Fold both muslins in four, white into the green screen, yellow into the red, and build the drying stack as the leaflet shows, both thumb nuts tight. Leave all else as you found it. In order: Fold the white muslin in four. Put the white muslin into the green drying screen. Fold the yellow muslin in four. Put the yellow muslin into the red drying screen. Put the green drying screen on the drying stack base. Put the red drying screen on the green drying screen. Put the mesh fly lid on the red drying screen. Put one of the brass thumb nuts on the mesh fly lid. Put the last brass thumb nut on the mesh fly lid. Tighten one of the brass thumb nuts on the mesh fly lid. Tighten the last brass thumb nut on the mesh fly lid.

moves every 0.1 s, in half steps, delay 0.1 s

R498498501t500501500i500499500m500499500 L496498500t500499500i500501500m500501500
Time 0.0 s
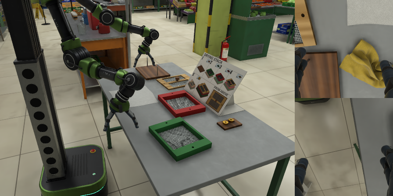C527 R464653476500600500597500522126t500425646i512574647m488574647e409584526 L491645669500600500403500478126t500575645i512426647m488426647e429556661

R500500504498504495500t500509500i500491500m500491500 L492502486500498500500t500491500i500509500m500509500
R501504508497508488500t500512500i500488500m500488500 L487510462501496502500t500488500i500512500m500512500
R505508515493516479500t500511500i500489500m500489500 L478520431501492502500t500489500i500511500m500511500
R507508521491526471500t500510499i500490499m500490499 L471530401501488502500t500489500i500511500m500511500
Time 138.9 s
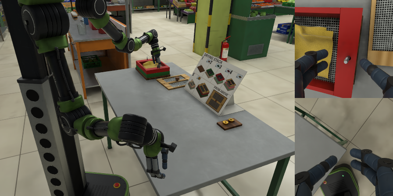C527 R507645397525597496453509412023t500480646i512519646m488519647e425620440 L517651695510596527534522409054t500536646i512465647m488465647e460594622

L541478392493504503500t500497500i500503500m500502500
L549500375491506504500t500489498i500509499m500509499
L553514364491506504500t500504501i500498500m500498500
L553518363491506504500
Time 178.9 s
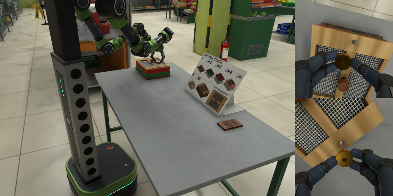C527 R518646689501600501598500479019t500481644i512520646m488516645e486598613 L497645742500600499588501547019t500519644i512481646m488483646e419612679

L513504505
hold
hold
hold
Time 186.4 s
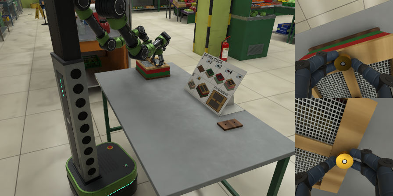C527 R517654695500600499564499423021t500480644i512519646m488518646e482602610 L497655749499600500599501487020t500519644i512482645m488482645e421608687

R501498497503640501500t500513496i500490497m500491497 L498496496498642496500
R502498499502632499500t500510497i500493498m500493498 L498496496498634496500t500491497i500506498m500507498
R500498500504596498500t500503499i500498499m500498499 L498496496497598497500t500497499i500502499m500502499
R500498500504548498500t500499500i500501500m500501500 L501496497497550499500t500501500i500499500m500499500
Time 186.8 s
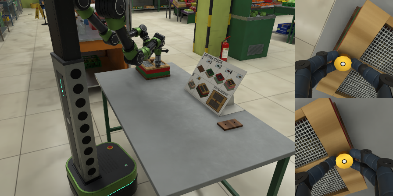C527 R517654695499600499496499400021t500480645i512518646m488517646e475609603 L497655749500600501564501424020t500519644i512482646m488482646e427600696

R499498498502482499500t500498500i500502500m500502500 L501496497497482499500t500502500i500498500m500498500
R499498498500424500500t500498500i500502500m500502500 L501496497500426500500
R498498496499386498500 L501498497500388500500i500499500
R497496499502368499500t500499500 L499498498500370500500
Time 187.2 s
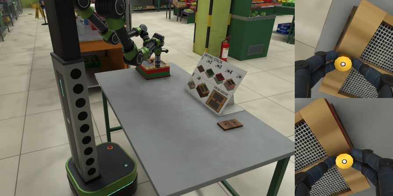C527 R517654695500600499505499400026t500478645i512521646m488520646e474609603 L498654749500600500571500429024t500521644i512480646m488479646e428599698

R497496499503362501500t500501500i500501500m500501500 L501498497499362498500
R497496499503360501500t500500501m500502500 L499496498501360497500
R497496499503358501500t500501500i500501500 L501496497501360497500
R497496497502366504500t500502500i500496500m500497500 L501496497501368497500t500499502i500502501m500498501
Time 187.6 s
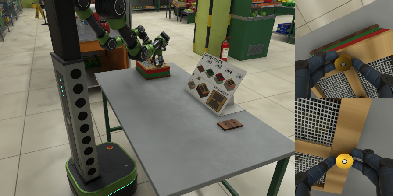C527 R517655694501600499571498430027t500477645i512522646m488521646e481604609 L497654750499600499600501496025t500522644i512480646m488479646e422607689

R497496497502404504500i500498500m500498500 L501496497501404497500t500501501i500500501m500500501
R497496497502454504500t500506498i500495499m500495499 L501498497501454497500t500495499i500504499m500505499
R499496498501520502500t500511496i500492497m500491497 L500498496502520499500t500487496i500510497m500512497
R499498498500576500500t500513495i500490496m500489496 L500498496502576499500t500486495i500512496m500513496
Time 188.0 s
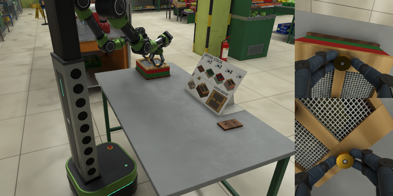C527 R517654695500600500596500470023t500480645i512520646m488520646e486596616 L498654750500600499591500542023t500520645i512481646m488479646e420611683

R499498498500614500500 L500498496502614499500
R499496498500632500500t500510497i500493498m500490497 L500496496499632498500
R499496498501638502500t500511496i500492498m500489497 L500496496499638498500i500509497m500510497
R499496498503640501500t500512496 L500496496499640498500t500489496
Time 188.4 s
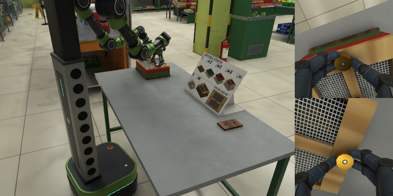C527 R517655695500600499557499418021t500481644i512518646m488519646e480604608 L498655749499600500597501477020t500519644i512483646m488481646e422607690

R499496498503640501500 L500496496498640496500
R499496498504634498500m500489496 L498496495498634496500i500508497m500509497
R499496498504598498500 L500496496497598497500
R499496498504558498500 L500496496497558499500
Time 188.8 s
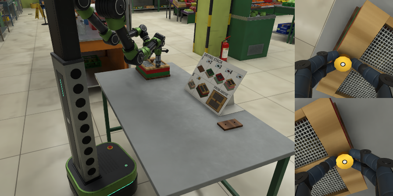C527 R518655695499600499496499400020t500481644i512517646m488519646e475609603 L497655749500600501564501423020t500519644i512483646m488481646e427600697

hold
hold
hold
hold
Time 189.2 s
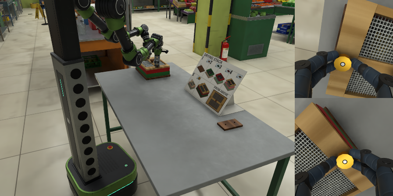C527 R518655695500600500479500402020t500481644i512517646m488519646e473610602 L498655749500600499550500413020t500519644i512482646m488481646e431596700

R497496499t500509497i500494498m500492497 L498496496t500492497i500506498m500508498
R495496498500492500500t500503499i500498499m500497499 L496496495500490500500t500497499i500502499m500503499
R495496498500456500500t500499500i500501500m500501500 L497496497500456500500t500501500i500499500m500499500
R495496498499414498500t500498500i500502500m500502500 L498496496500414500500t500502500i500498500m500498500
R495496498500382500500t500498500 L498496496500384500500t500502500i500498500m500498500
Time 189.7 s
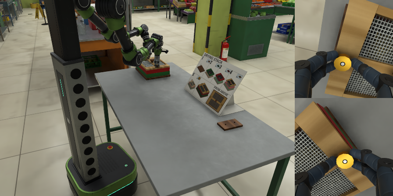C527 R518654695500600500484500401023t500480644i512519646m488520646e473610602 L497654749500600499555500416022t500520644i512482646m488480646e430597699

R497496497502366499500 L498496496500368500500
R497496499503362501500 L499498498502362499500t500501500
R500496500503360501500t500501500 L502498499502360499500
R500498500503360503500 L502498499501360497500
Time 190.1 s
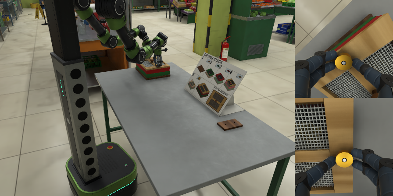C527 R517654694501600499548498413026t500478644i512521646m488521646e479606606 L497654749499600499595501467027t500523645i512480646m488478647e423606691

R499496498502366504500t500502501i500497500m500497500 L502496499501366497500t500502501i500502501m500504500
R497496497502402504500t500500501i500499500m500498500 L501496497503404497500t500498500i500502500m500503499
R495494498501452502500t500506498i500494498m500494498 L501496497503454497500t500493498i500506498m500506498
R497496499501520502500t500512495i500491497m500490497 L500498496502522499500t500486496i500510497m500510497
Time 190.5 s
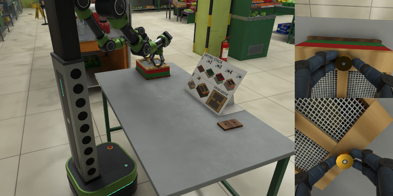C527 R517654695501600500594499465024t500479645i512520646m488520647e486596616 L497654750499600499593501537026t500523645i512481647m488480646e420610683

R498498501500578500500t500513495i500489497m500489496 L500498496500576500500t500486495i500511496m500510497
R500498500500616500500i500489497m500488496 L498496496500614500500
R499496498500632500500t500506498i500494498m500491497 L498496495499632498500
R499496498503638501500m500492498 L498496496499638498500t500489496i500509497
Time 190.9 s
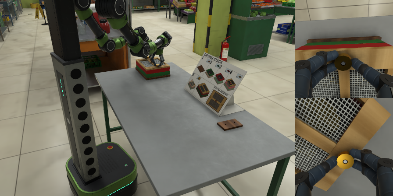C527 R517655695501600499582499443020t500482644i512518646m488519646e484600612 L497655749499600500599501513020t500520644i512482646m488483645e420609685

R499496498503640501500t500507498i500494498 L498496496498640496500t500487496i500510497
R499496498503640501500 L498496496498640496500
R497498499502632499500t500507498i500495498m500494498 L498496495498634496500t500490497i500508498m500506498
R497498499504596498500t500503499i500498499m500498499 L498496495497598499500t500497499i500503499m500502499
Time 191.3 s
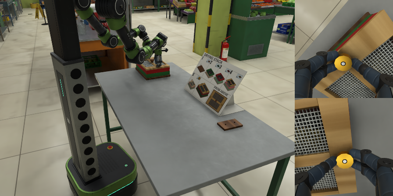C527 R517654695500600499522499402020t500481644i512518646m488518646e477608604 L497655749499600501582501443020t500520644i512482646m488483645e425603694

R497496499504548498500t500499500i500501500m500501500 L500496496497550499500t500501500i500499500m500499500
R497496499502480499500t500498500i500502500m500503500 L500496496498482501500t500502500i500498500m500498500
R497498497499424498500 L501496497500426500500
R497498497499386498500 L499498498500386500500
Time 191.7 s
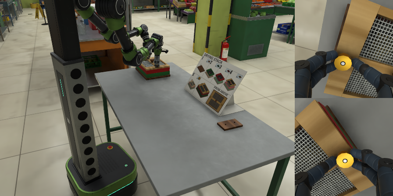C527 R517654695499600500486500401024t500479644i512520646m488520646e473610602 L497654749500600500556500417024t500522645i512480646m488481646e429598699

R497498497502368499500 L499498498500368500500
R497498499503362501500 L501498497499362498500
R499496498503360501500t500501500 L501496497501360497500
R499496498501358502500 L501496497501360497500
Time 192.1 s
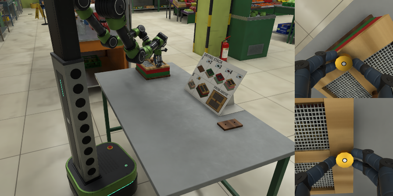C527 R517655694501600499548499412026t500479644i512521646m488522646e479606606 L497655749499600500595501468025t500523645i512480646m488480646e423606691

R497496499502366504500t500501501i500501500m500497500 L499496498501368497500t500502501i500502500m500502501
R497496497502402504500t500501500i500499500m500498500 L501496497503404497500t500498500m500501500
R497496497502452504500t500507498i500494499m500494499 L501496497503454497500t500492498i500507498m500505499
R497496499501520502500t500512495i500489497m500490497 L502498495502520499500t500485495i500511497m500509497
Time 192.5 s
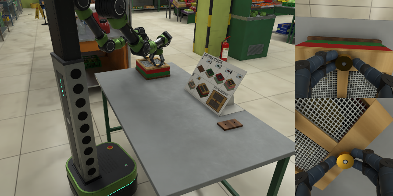C527 R517655695500600500595500469024t500480645i512521646m488520646e486596616 L497654749500600499591501540024t500523645i512481646m488481646e419611683

R499498498500576500500t500512496i500489497 L500498496500576500500i500511496m500509497
R500498500500614500500t500511496i500489497m500489496 L500498496500614500500t500492498i500508498m500506499
R499496498500632500500 L500496496499632498500
R499496498501638502500t500507498i500493498m500493498 L500496496499638498500i500509498
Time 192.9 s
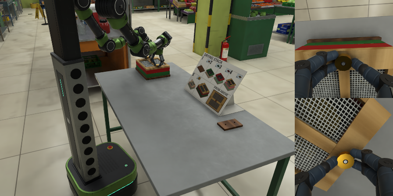C527 R517655695501600499577499436020t500482644i512519646m488519646e482602610 L497655749499600500600501505020t500520644i512482646m488483646e421608687

R499496498503640501500 L500498496498640496500i500508498
R499498498503640501500t500509497i500492497m500492497 L499498494498640496500
R499498498504634498500t500508497i500493498m500493498 L499496494498634496500t500495498i500505498m500503499
R497498499504596498500t500503499i500498499m500498499 L499496494499598498500t500498500i500502500m500501500
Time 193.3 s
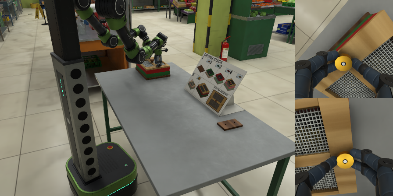C527 R517655695500600499522499402020t500482644i512519646m488518646e477608605 L497655749499600500582501442020t500520645i512482646m488483646e425603694

R497496499504548498500t500499500i500501500m500501500 L499496494497548499500t500501500i500499500m500499500
R497496497502480499500t500498500i500502500m500503500 L500498496498480501500t500502500i500498500m500498500
R497498497500424500500t500498500i500502500 L501498497500424500500t500503500i500498500m500498500
R497498497499386498500i500501500 L501498497500386500500
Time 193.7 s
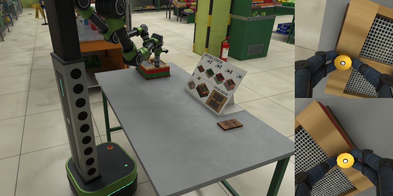C527 R517654695500600500486500401023t500480644i512521646m488520646e473610602 L497654749500600500556500417023t500521645i512479647m488481646e429598699

R497498497502368499500 L501498497500368500500t500500499
R497498497503362501500 L501496497499362498500t500499500
R499496498503360501500 L502496499501360497500
R499496498503358501500 L502496499503360497500t500500501i500498500m500497500
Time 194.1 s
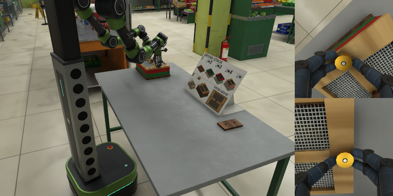C527 R517655695501600499548499412026t500479644i512522646m488521646e479606606 L497655749498600499595501467026t500522644i512479647m488480646e423606691

R499496498501366502500t500501501i500501500m500497500 L501496497503366497500t500502501i500501499m500499500
R497496497502404504500t500500501i500499500m500499500 L501496497503404497500t500498500i500504499m500503500
R497496497500452504500t500505499i500494499m500496499 L502496499503452497500t500492498i500509498m500508498
R497496499501520502500t500511496i500490497m500492497 L501498497502520499500t500486495i500512497m500512497
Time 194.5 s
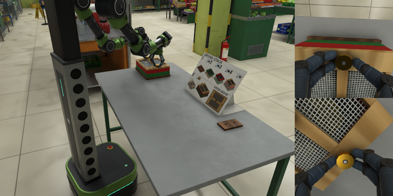C527 R517655695501600500594499465025t500479645i512522646m488520646e486597616 L497654749500600499593501537027t500523645i512479646m488480646e419611683

R500498500500576500500t500512495i500489497m500490497 L499498498500576500500t500490496i500509497m500509497
R500498500500614500500t500512496i500488497m500489497 L498498496500614500500t500493498i500508498m500507498
R499496498500632500500t500511496 L500498496499632498500t500492498i500509498m500507498
R499496498501638502500 L500496496501640497500t500490497i500509497m500508498
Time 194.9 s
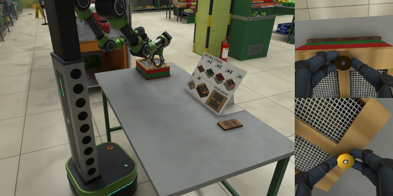C527 R517655695501600499583499444020t500482644i512520646m488519645e484600612 L497655749499600499599501514020t500520644i512482646m488484646e420610685

R499498498503640501500 L500498496499642498500t500488496i500510497
R499498498503640501500m500491497 L500498496498642496500m500508497
R497498499504634498500 L500496496497634497500t500489496
R497496499504598498500 L500496496497598497500t500491497i500509497
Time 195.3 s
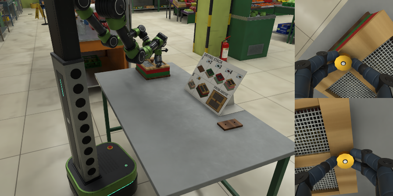C527 R517655695500600499522499402020t500482644i512519646m488518646e477608605 L497655749499600501582501442019t500519644i512482646m488484646e425603694

Lm500507498
hold
L500496496500510500500
Li500509497
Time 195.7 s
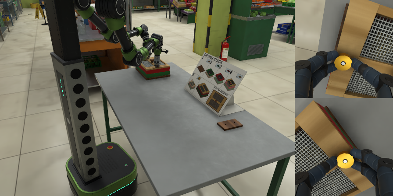C527 R517655695500600500480500402020t500482644i512520646m488518646e473610602 L497655749500600500551499414019t500519644i512482646m488483646e430597700

hold
R497498499500500500500
Rt500510497i500490497m500492498
L502498495500498500500
hold
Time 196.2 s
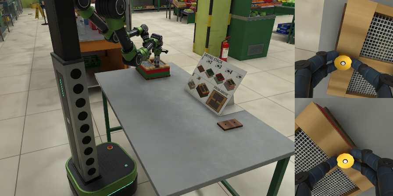C527 R518655695500600500479500402020t500482644i512520647m488518646e473610602 L497655749500600500549500413019t500519644i512482646m488483646e430596700

Rm500492497 Lt500492497
Rt500507497i500493497m500494498 Lt500494498i500507498m500506498
R497498497t500502499i500497499m500498499 Lt500498499i500502499m500502499
R497498497500490500500t500499500i500501500m500501500 L501498497500490500500t500501500i500499500m500499500
R496498495500454500500t500498500i500502500m500502500 L501498497500454500500t500502500i500498500m500498500
R496498495499414498500t500497500i500502500m500503500 L501498497500414500500t500503500i500498500m500498500
R498498496500382500500t500498500m500502500 L501498497500382500500
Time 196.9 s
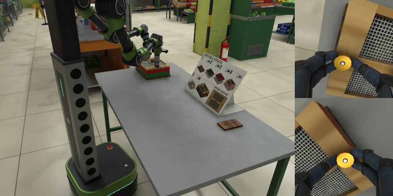C527 R517655695500600500490500400024t500480644i512522647m488520646e474610602 L497655749500600500559500419023t500521644i512480646m488481646e428599698

R499498498500368500500 L501498497500368500500
R497498499501362502500 L501498497500362500500
R497496499503360501500 L501498497502360499500t500499500
R497496497503358501500m500501500 L501496497501360497500
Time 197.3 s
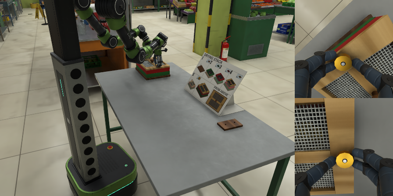C527 R517655695501600499556498417028t500478644i512524647m488521646e481604609 L497655749499600499597501477026t500523644i512478646m488480646e422607689

R497496499502366504500t500502501i500499499m500497500 L501496497503366497500t500499501m500502500
R497496499502402504500t500501500i500494499m500498500 L502496499503404497500t500501501
R497496499500452504500t500504499i500494499m500496499 L501498502503454497500t500497499i500503499m500503499
R497498499501520502500t500506499i500493499m500495499 L499498498502522499500t500490497i500509498m500508498
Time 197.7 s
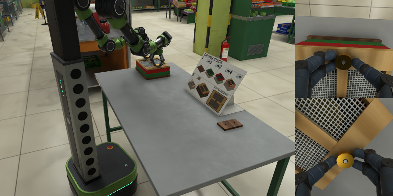C527 R517655695501600500595500469026t500479645i512523646m488520646e486596616 L498655749500600499591501540026t500522645i512478646m488480646e420611683

R499498498500576500500t500506498m500494498 L498498496500576500500t500486495i500512496m500511496
R499498498500614500500t500506498i500494498m500493498 L498498496500614500500i500510497
R499498498500632500500t500507498i500493498m500492498 L500498496499632498500t500488496i500510497m500510497
R499498498503638501500t500508497i500493498m500492498 L500496496499638498500
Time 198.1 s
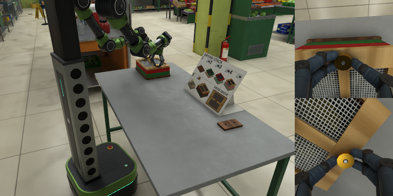C527 R517655695500600499583499444022t500481644i512521646m488519646e484600612 L497655749499600500599501514020t500519644i512482645m488483646e420609685

R499498498503640501500t500509497i500493498m500492498 L500496496498642496500
R499498498503640501500t500510497i500492498m500492498 L500496496498642496500
R499498498502634499500t500508497i500494498m500494498 L500496496498636496500t500491497i500507498m500507498
R499498498504598498500t500503499i500498499m500498499 L500496496498598496500t500497499i500502499m500502499
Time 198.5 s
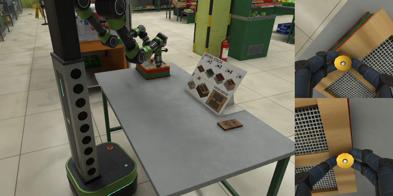C527 R517655695499600499513499401021t500481644i512519646m488518646e475609603 L497655749499600501576501435019t500519644i512482646m488483646e427600696

R497498499504548498500t500499500i500501500m500501500 L501496497497550499500t500501500i500499500m500499500
R497498497502480499500t500498500i500503500m500503500 L501498497497482499500t500502500i500498500m500498500
R497498497499424498500 L502498499500426500500
R498498496499386498500 L501498497500386500500
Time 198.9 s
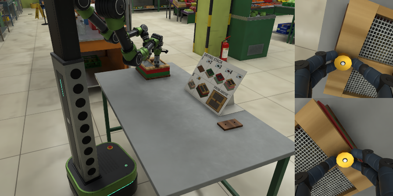C527 R517655695499600500486500401024t500479645i512521646m488519646e473610602 L497655749500600500556500417023t500521644i512480646m488481646e429598699

R499496498502368499500i500499500 L501498497500368500500
R499498498503362501500i500499500 L500498496499362498500
R499496498503360501500 L501498497501360497500
R497496499503360501500 L501498497501360497500
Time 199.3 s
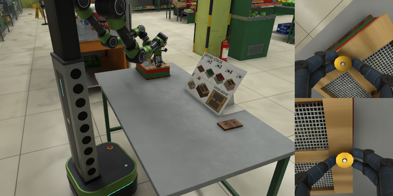C527 R517655695501600499557499418026t500478644i512522646m488521646e481604609 L497655749499600500597501477025t500522644i512480646m488480646e422607689

R497496499502366504500t500502501i500497500m500497500 L501498497501368497500t500499502i500502501m500498501
R497496499502404504500t500501500i500498500m500498500 L502496499501404497500i500499501
R497496499502452504500t500506498i500494498m500494498 L502498499502454499500t500500501i500501500m500501500
R497498499501520502500t500512495i500491497m500490496 L499500498502520499500t500494497i500505498m500506498
